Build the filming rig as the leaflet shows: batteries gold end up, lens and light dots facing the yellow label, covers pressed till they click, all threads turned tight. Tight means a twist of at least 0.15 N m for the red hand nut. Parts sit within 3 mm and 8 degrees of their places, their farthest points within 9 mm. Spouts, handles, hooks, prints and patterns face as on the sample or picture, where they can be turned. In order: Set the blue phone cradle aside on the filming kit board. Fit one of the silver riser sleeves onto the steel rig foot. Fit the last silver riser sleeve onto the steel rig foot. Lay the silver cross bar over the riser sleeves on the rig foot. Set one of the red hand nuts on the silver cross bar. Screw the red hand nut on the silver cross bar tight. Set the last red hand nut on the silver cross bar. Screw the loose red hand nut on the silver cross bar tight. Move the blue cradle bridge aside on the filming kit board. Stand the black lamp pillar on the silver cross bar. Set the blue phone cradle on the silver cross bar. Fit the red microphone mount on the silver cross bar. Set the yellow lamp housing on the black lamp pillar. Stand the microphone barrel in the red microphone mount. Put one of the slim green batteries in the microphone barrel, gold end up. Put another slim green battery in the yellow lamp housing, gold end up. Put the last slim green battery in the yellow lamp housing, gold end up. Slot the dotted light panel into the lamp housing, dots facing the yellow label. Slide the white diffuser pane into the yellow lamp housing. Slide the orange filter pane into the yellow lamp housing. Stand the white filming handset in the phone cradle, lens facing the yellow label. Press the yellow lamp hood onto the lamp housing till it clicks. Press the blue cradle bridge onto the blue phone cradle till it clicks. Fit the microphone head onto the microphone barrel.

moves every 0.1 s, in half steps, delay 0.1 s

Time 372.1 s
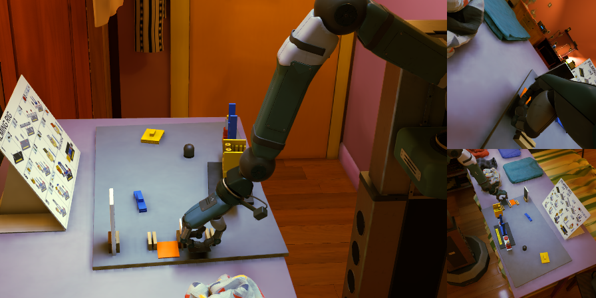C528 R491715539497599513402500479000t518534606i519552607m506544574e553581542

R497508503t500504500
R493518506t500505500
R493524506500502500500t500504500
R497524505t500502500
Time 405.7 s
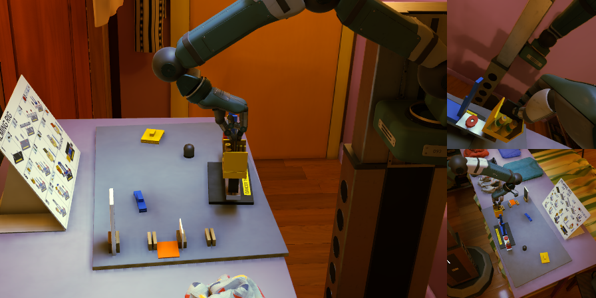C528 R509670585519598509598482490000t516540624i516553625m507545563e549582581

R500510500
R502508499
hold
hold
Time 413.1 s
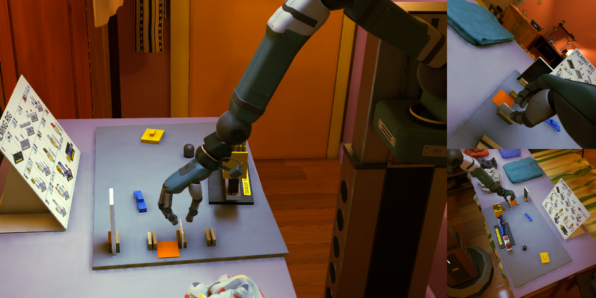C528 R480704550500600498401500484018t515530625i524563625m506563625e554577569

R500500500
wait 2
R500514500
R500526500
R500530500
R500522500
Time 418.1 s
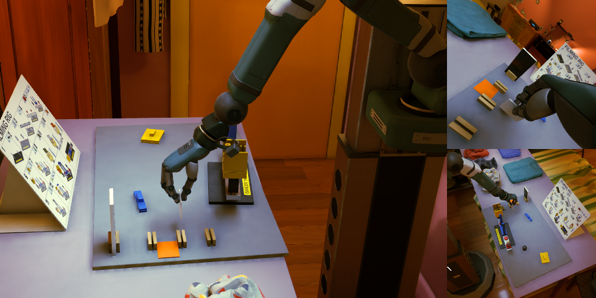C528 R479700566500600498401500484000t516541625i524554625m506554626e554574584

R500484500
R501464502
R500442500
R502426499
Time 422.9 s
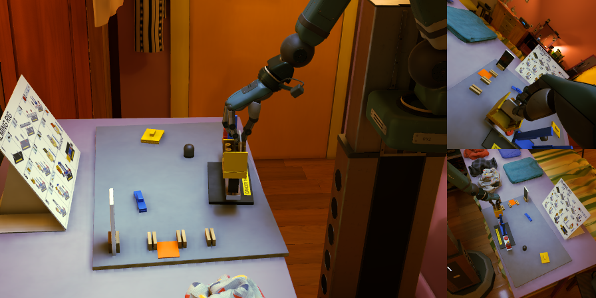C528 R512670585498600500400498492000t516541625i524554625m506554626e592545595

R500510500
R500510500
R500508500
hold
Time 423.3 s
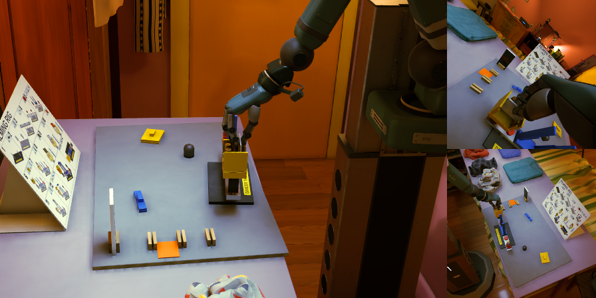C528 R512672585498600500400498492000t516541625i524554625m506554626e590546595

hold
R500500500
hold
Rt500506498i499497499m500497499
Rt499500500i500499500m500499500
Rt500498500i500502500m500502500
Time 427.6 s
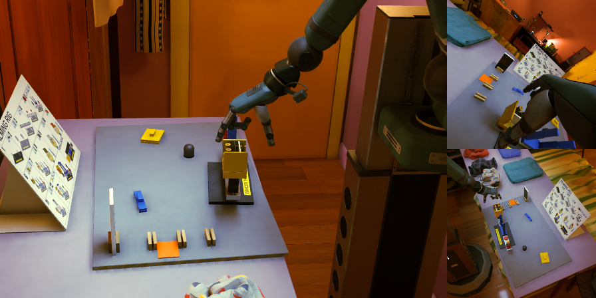C528 R515667571498600501400497504072t516487623i516606623m506544574e597544574

B555500500
B547500500
B536500500
B523500500
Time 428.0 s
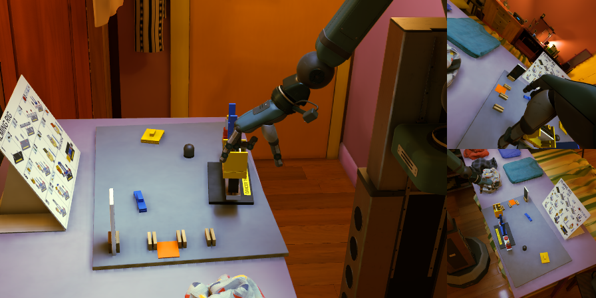C528 R517667549497600501400497505072t516487623i516606623m506544574e600544551

hold
hold
B500500500
R498502501t500513502i500487502
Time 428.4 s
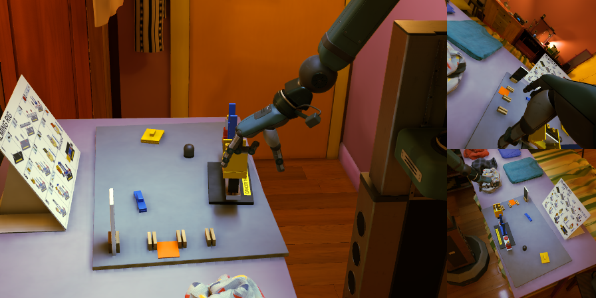C528 R517667546498600501400497505072t516487623i516606623m506544574e600544545

R488512495500502500500t500517502i500481502
R475526499498504501500t500516501
R459542502496504499500t500511500i500487500
R449556498496506499500t499510500i499488500
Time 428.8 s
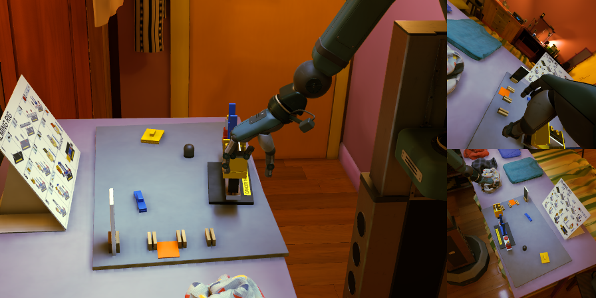C528 R514671545497600499400498506047t516504625i516588625m506544574e596546545

R440568495494508500500t499514500i499488500
R432576497492508500500t500512500i500489500
R430578497492508502500t500510500i500495500
R430578497492508502500t500498500i500499500
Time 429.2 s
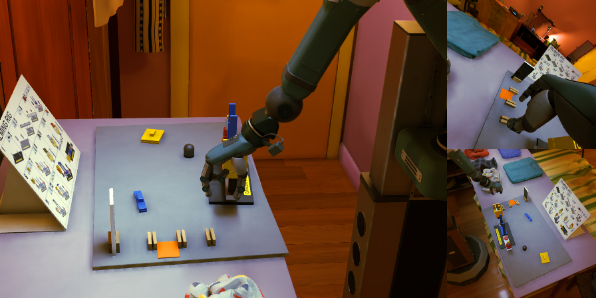C528 R500686544498600495401499512026t515518625i515574625m506544574e577556545

R430578497492508500500t500502499i500494499m500500499
R433574499494508500500t500503500i500497500m501500500
R441566499494508502500t500505499i500496499
R449558498494508502500t500503500i500501500m500500501
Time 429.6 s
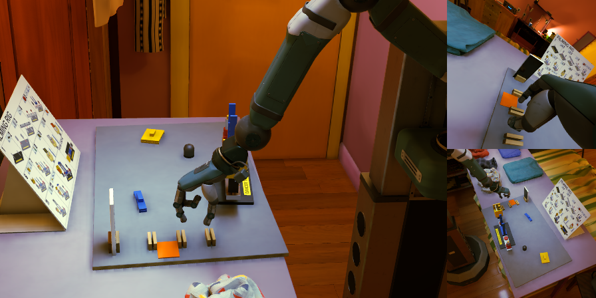C528 R486702544499599490402500518022t515520624i515571625m506544574e561571546

R463552501t500503500i500496500m499500500
R475546501499502502500t500499500i500501500
R490534501499502502500t500504500i500496500m500500499
R498524499t500499500i500502500m500500501
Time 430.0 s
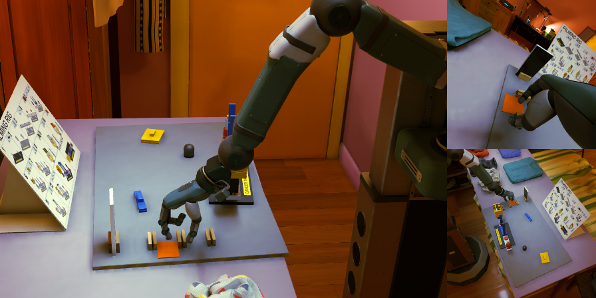C528 R479713543498599487402500521019t515523624i515570625m506544574e552583546

R500512500m500500501
Rm500500501
hold
hold
hold
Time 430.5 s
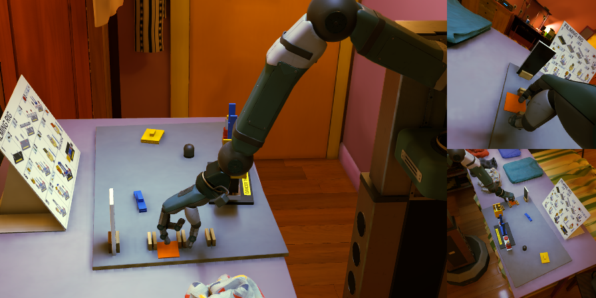C528 R479715543497599487402500521020t515522624i515571625m506543574e551586546

R502508499
R501514498
R501516498
R501514498
R501508498
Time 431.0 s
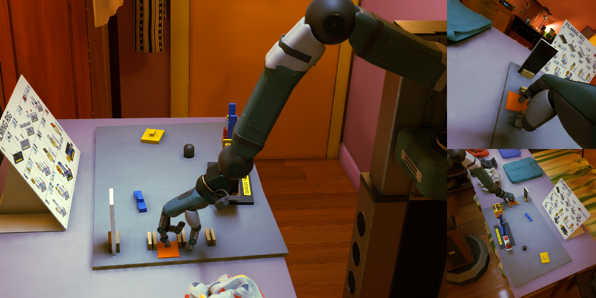C528 R479717543497599487402500521020t515522624i515571625m506543574e550588546

hold
hold
R503504495499498498500
R504506491
R504506484499496498500i499501501
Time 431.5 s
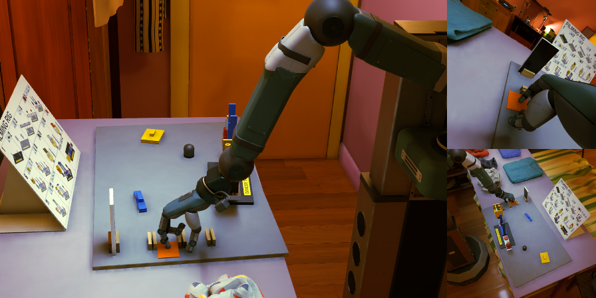C528 R479718543497599487402499521020t515522624i515571625m506543574e550588546

R505504480
R506506477499496498500
R505506476499496498500
R505506476499496498500i500501500
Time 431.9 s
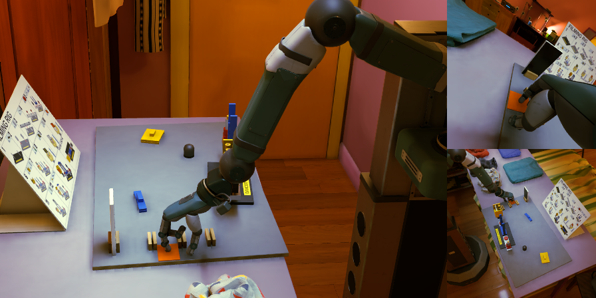C528 R479718539497599487402499519020t515522624i514571626m506543574e550588544

R504506478499496498500
R505506480501496498500i501500500
R504506484
R504504491499498498500
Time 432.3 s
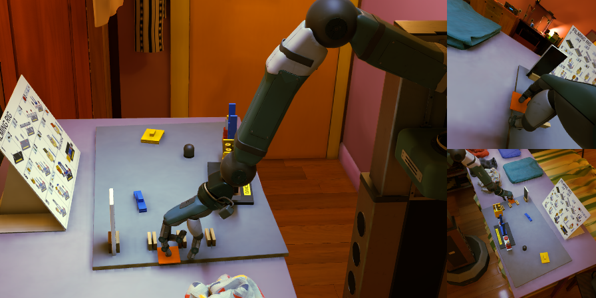C528 R480718535497599487401499516020t515522624i515572625m506543574e550588542

R503502495
R501496498
R499488498
R499484498
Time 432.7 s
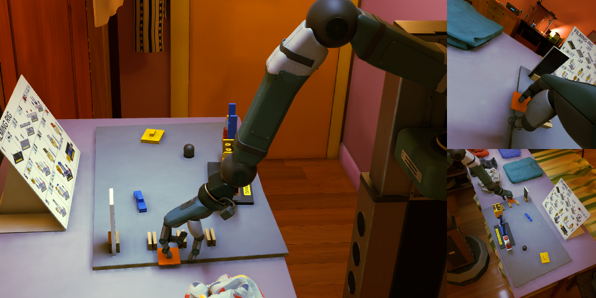C528 R480717534498599487401500515020t515522624i515572626m506543574e550587541

R502486499
R500492500
hold
hold
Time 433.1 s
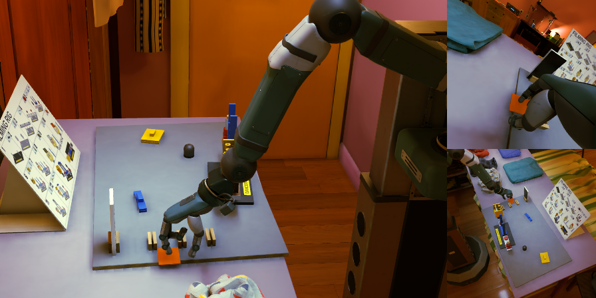C528 R480715534498599487401500515020t515522624i516572626m506543574e551585541

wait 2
R499504504500502500500
R499508511
R498514513500502500500
R497516511500502500500
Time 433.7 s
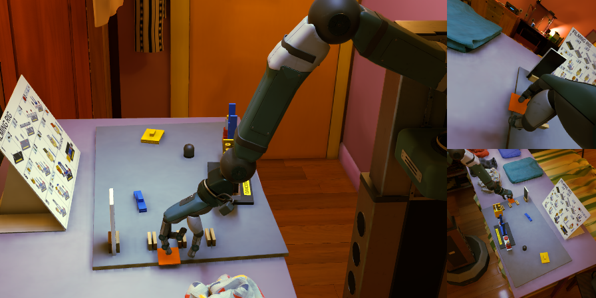C528 R480716535498599487401500516020t515522624i516572626m506543574e551586542

R498514509
R499508504
R501506498i499500500
R502506493
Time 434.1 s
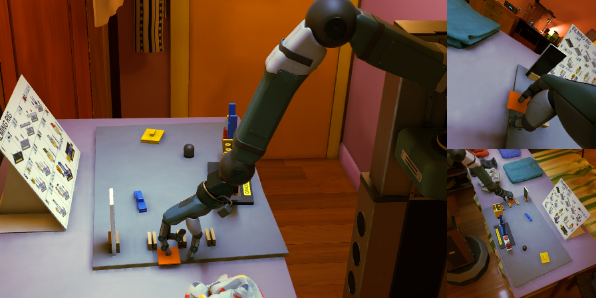C528 R479718537498599487401500517020t515522624i516571625m506543574e550588543

R505506488499498498500
R504506484i500501500
R504506486499498498500
R504506491
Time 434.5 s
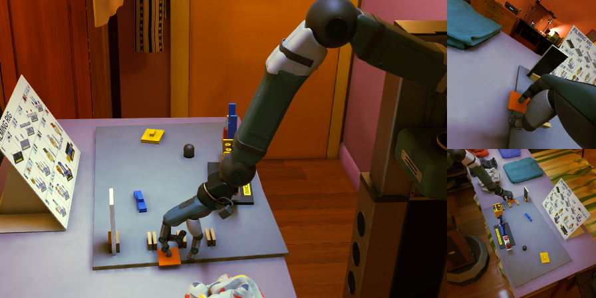C528 R480718535498599487401500516020t515522624i515571625m506543574e550588542

R502504493
R501502496
R501496498
R501490498502498499500
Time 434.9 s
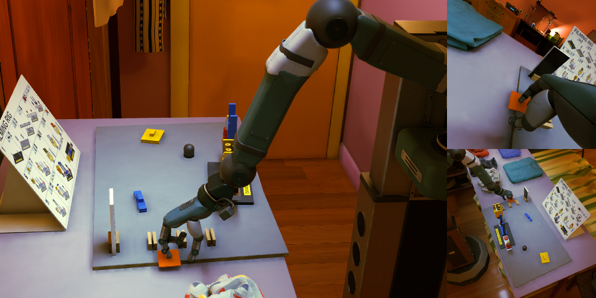C528 R480718534498599486401500516020t515522624i515571625m506543574e550588541

hold
R502496499500500500500
hold
hold
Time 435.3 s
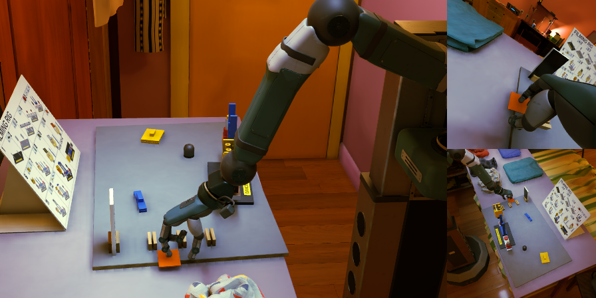C528 R480716534498599487401500515020t515522624i515572625m506543574e551586541

R495498497504496499500t500494500i500506500
R493498496506490500500t500487500i500512500
R490498493511484501500t500488500
R487498491515478502500i500507500
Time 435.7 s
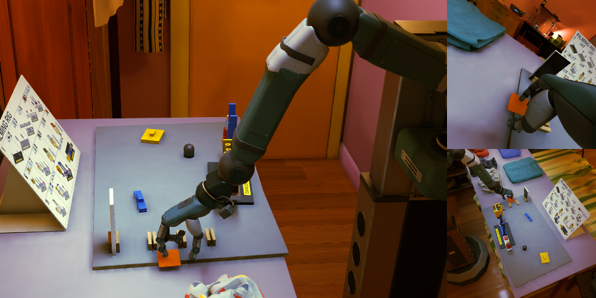C528 R479716534499599490401500510032t515515624i515579625m506543574e551586541

R485496492517476501500
R485496492515478502500
R487496491513482500500
R491498492511484501500
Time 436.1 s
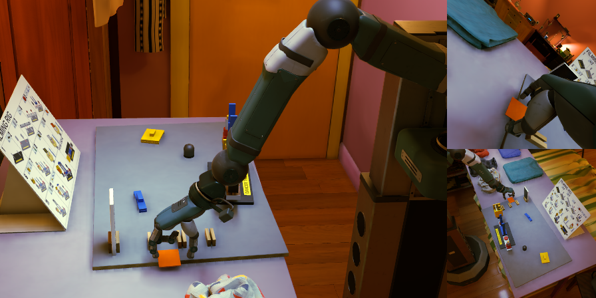C528 R476715532498600501400498493039t515509624i515584625m506543574e550587540

R493498496509488502500
R495500497504492501500
hold
hold
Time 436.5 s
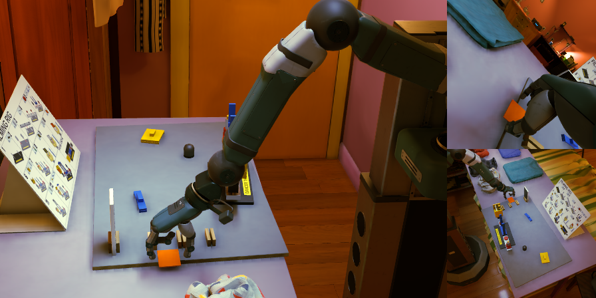C528 R475715532498600506401499486039t515509624i515584625m506543574e550588539

R500498500500500500500
hold
hold
hold
R500512500502498501500
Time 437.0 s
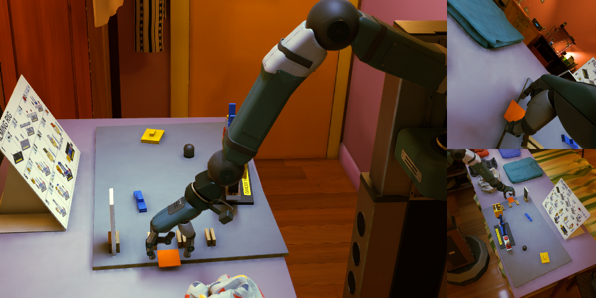C528 R475715532498600506401499486039t515509624i515584625m506543574e550588539

R500524500
R500524500
R500518500
R500510500
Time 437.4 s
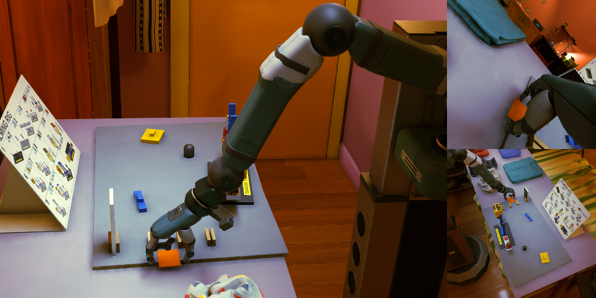C528 R475719532497600507401498484039t515509624i515584625m506543574e549591539

hold
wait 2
Rt500506500i500495500
hold
Ri500495500
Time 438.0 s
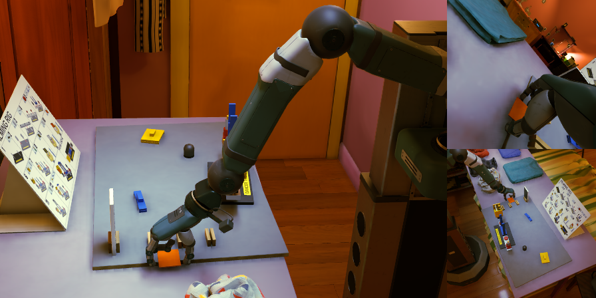C528 R475720532497600507401498484038t515510624i515583625m506543574e548592539

Rt500504500i500495500
Rt500503500i500495500
Rt500503500i500495500
Rt500499500i500499500
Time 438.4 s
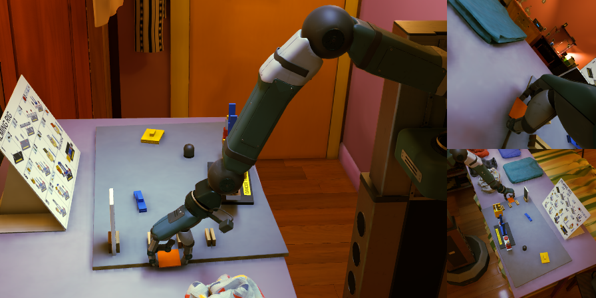C528 R475720532497600507401498484030t515515624i515576625m506543574e548592539

Rt500504500i500496500m500500499
Rt500508499i501493499m500500497
Rt500510499i501491499
Rt500511498i501490498m500500497
Rt500510499m500500497
Rm500500497
Rm500500497
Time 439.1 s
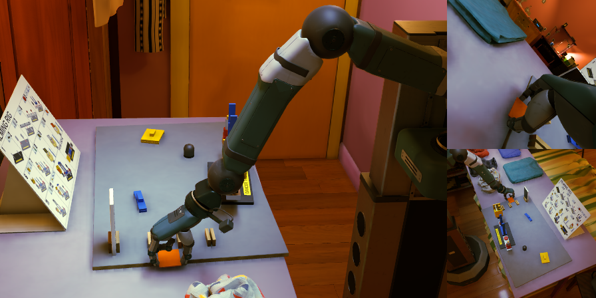C528 R475720532497600507401498484027t515517624i515574625m506544570e548592539

hold
R500498500m500500497
R502496499
R504490501m500500497
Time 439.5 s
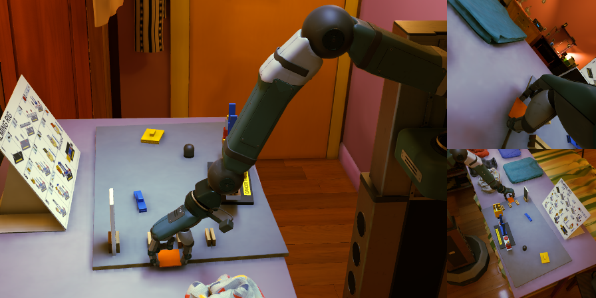C528 R475720532497600507401498484027t515516624i515574625m506544567e548592539

R507484502
R511478503m500501498
R516474504
R521474502
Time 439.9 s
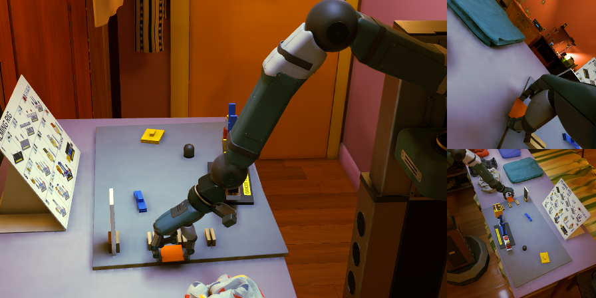C528 R477716532497600507401498485028t515516624i515574625m506544564e550588539

R524476503
R522480504
R516488504
R509494502
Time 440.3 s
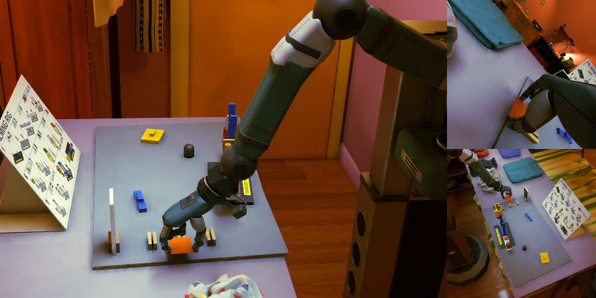C528 R481712533497600507401498485028t515516624i515574625m506545564e553583539

R504498501
hold
hold
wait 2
R512500513500504500500
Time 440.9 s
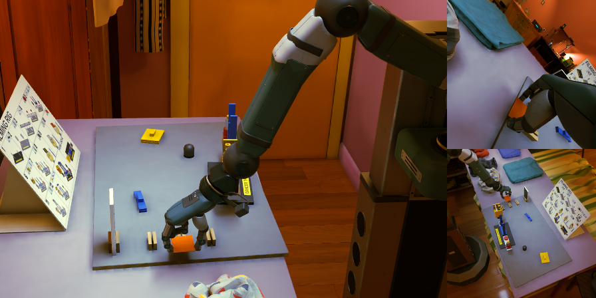C528 R482711533497600508401498485028t515516624i515574625m506545564e553581539

R524500526500506500500
R534500536498510501500
R537500539498510499500
R540502543498512499500
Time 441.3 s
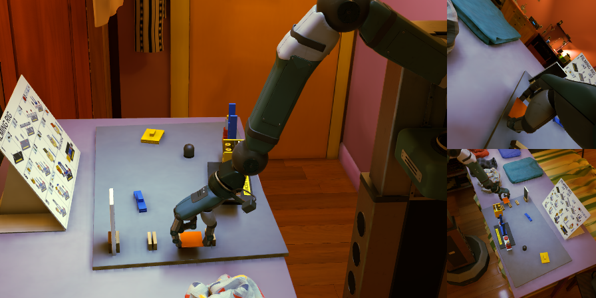C528 R487711539497600507401498490028t515516624i515574625m506545564e554580542

R538502543498512501500
R537504541498512501500
R534508536499510498500
R520514525499506498500
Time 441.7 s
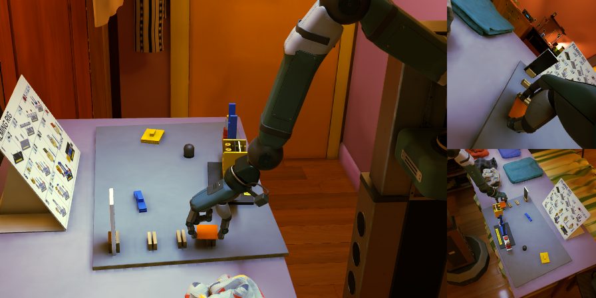C528 R495712547498600505400498499028t515516624i515574625m506545564e556577546

R507520510
R501516504
hold
hold
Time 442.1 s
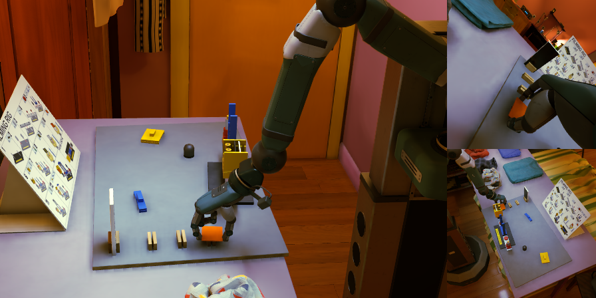C528 R497715549499600505400499500028t515516624i515574625m506545564e555579548

hold
Rt500505499i500495499
Rt500501500i500499500
R500498500t500498500i500502500
Rt500496500i500504500
Rt500494500i500507500m500499503
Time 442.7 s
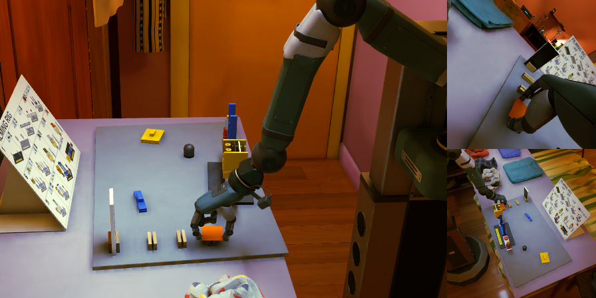C528 R497715549499600505400499500030t515515624i515575625m506545564e555579548

Ri500506500m500499506
Rt500498500m500500506
Rm500500506
Rt500501500m500500505
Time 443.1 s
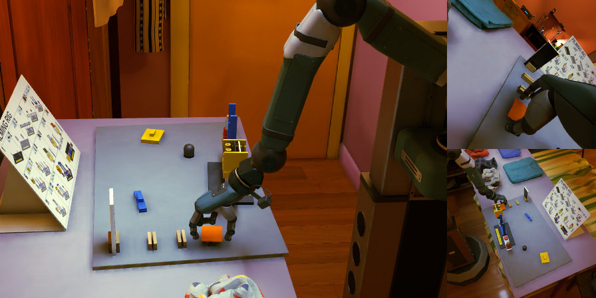C528 R497715549499600505400499500038t515510624i515582625m506544569e555579548

R500498500
R500494500m500500502
R500486500m500500501
R502480499
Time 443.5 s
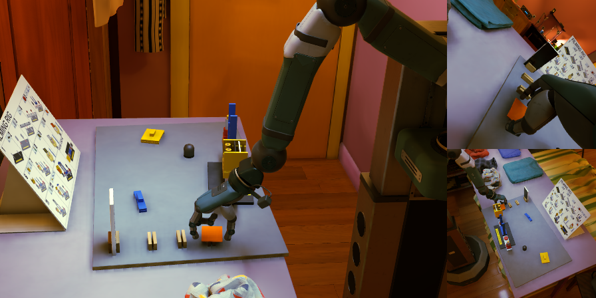C528 R497714549499600505400499500037t515511624i515582625m506544573e555579548

R502474499
R500480500
R500490500
hold
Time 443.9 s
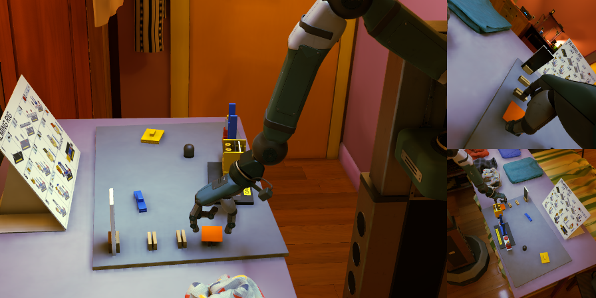C528 R497710549498600505400498500037t515511624i515582625m506543574e558575548

hold
hold
hold
R500490500504494499500t500512500i500488500
R502484499510486499500
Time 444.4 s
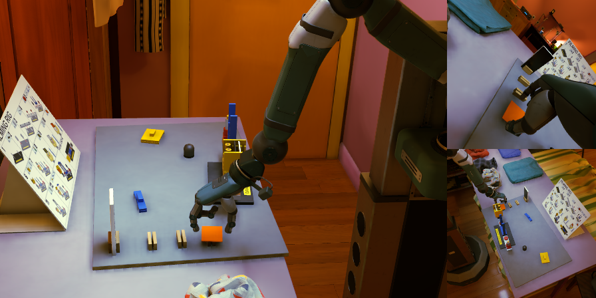C528 R497709549499600505400499500037t515511624i515582625m506543574e558575548

R503484497518474497500t500511500i500488500
R505492496526464495500t500510500i500488500
R505496496531456493500t500510500i500490500
R507498496533450492500t500509500i500494500
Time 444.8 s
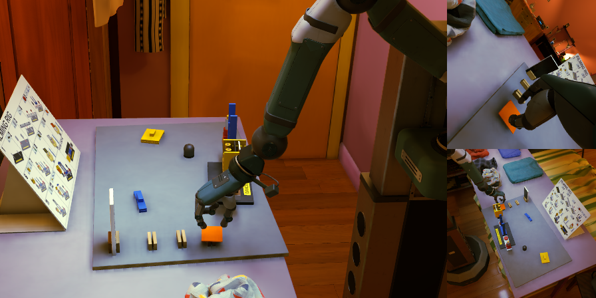C528 R498707549499598520402503478015t515525625i515567626m506543574e560572547

R510498497536448494500t500505500i500497500
R510498497536446494500t500501499i500497499
R512500497535446492500t500505498i501493498m500500498
R512500499533446492500t500501500i500499500m500500501
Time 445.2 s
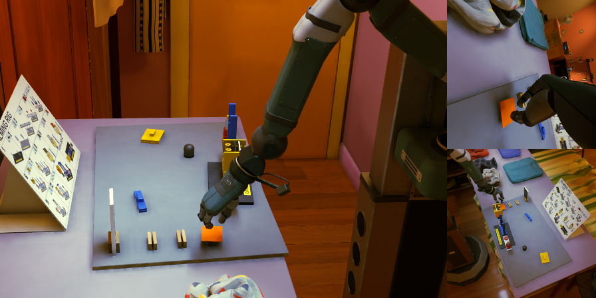C528 R500706550491590543418518445006t515531624i515561625m506543574e561571545

R512500499534446494500i500502501m500500501
R513500500534446494500
R513500500534446494500
R511498503532446495500
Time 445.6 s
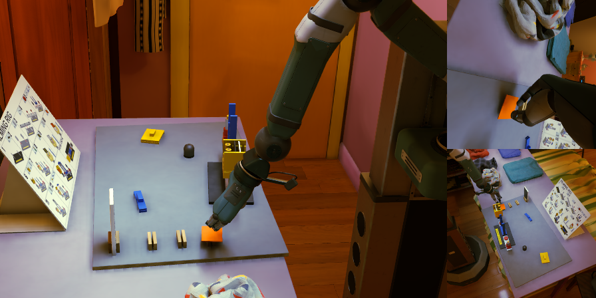C528 R502706550474578557447538424005t515532624i516561626m506543575e561570543

R511498503532444495500
R514500504532444495500
R514502504532444495500
R512502507531444493500
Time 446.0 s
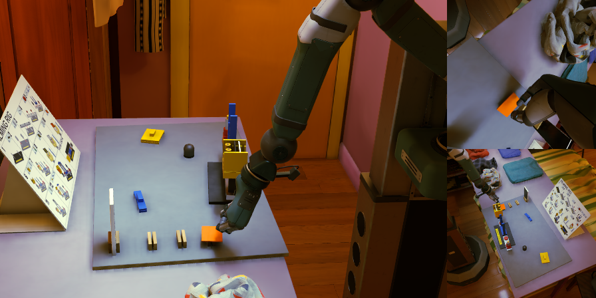C528 R503705551452565559481558421005t515532625i516561626m506543575e562570542

R512502507531444493500
R513502509530444495500
R513504509530444495500
R513506509529444493500
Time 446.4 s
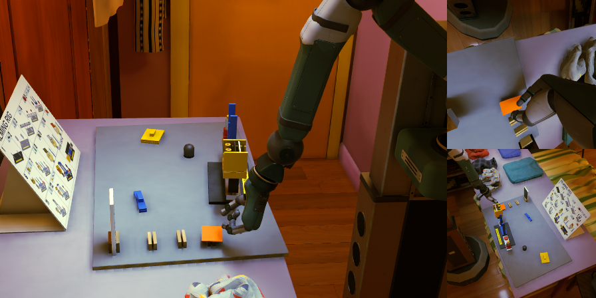C528 R505705551432555548515575436005t515532625i516561626m506543575e562569543

R511508509529444493500
R510510512527446494500
R510514512526450495500
R509520510521456494500
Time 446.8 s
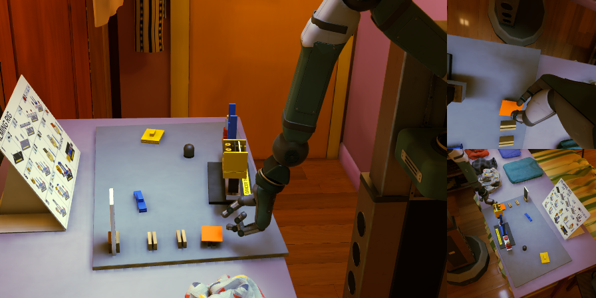C528 R507707552418550528539585464005t515532625i516561626m506543575e561570544

R506528507517464495500
R504534505512474497500
R501532504506486498500
R501526502
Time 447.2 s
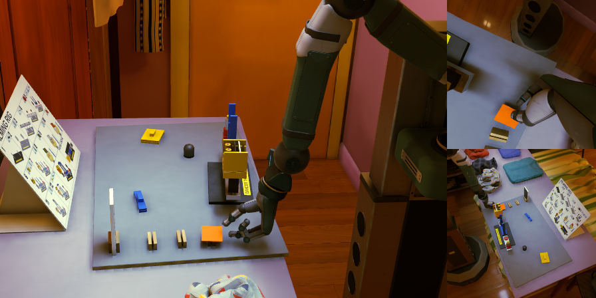C528 R508713553415550514548586484005t515532625i516561626m506543575e558575546

R501514502
R501504502500500500500
hold
hold
hold
